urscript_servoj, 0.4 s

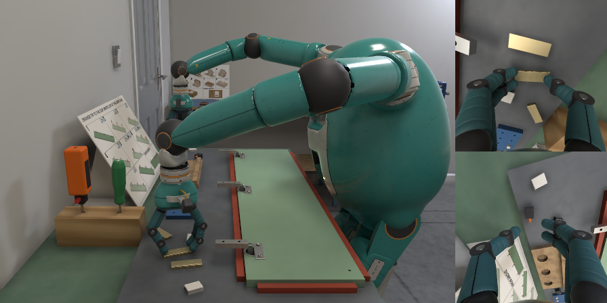R joints 101 64 -105 68 -68 71 29, 570 -361 116, 0 0 -100, -98 18 0, 34, tips 0 -26 145, 12 25 147, -12 25 147. L joints 82 71 -89 82 -83 68 47, 511 383 41, -1 1 -100, 94 35 -1, 42, tips 0 29 146, 12 -29 147, -12 -29 147. Torso joints 473. Base. Camera 421 1135 461, -2 -96 -27, -100 2 1
servoj([1.7546, 1.1091, -1.8261, 1.1797, -1.1794, 1.2329, 0.5108]) # right
rq_move(187) # right
set_thumb([0.000, -0.026, 0.145]) # right
set_index([0.012, 0.025, 0.147]) # right
set_middle([-0.012, 0.025, 0.147]) # right
servoj([1.4390, 1.2467, -1.5467, 1.4271, -1.4522, 1.1839, 0.8206]) # left
rq_move(170) # left
set_thumb([0.000, 0.029, 0.146]) # left
set_index([0.012, -0.029, 0.147]) # left
set_middle([-0.012, -0.029, 0.147]) # left
set_torso([0.473])
set_base([0.000, 0.000, 0.0000])

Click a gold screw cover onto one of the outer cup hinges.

servoj([1.7553, 1.1100, -1.8263, 1.1811, -1.1797, 1.2329, 0.5115]) # right
rq_move(186) # right
set_index([0.012, 0.025, 0.146]) # right
servoj([1.4925, 1.3528, -1.5134, 1.5595, -1.4423, 1.2588, 0.6574]) # left
rq_move(201) # left
set_thumb([0.000, 0.007, 0.138]) # left
set_index([0.012, -0.011, 0.142]) # left
set_middle([-0.012, -0.011, 0.142]) # left
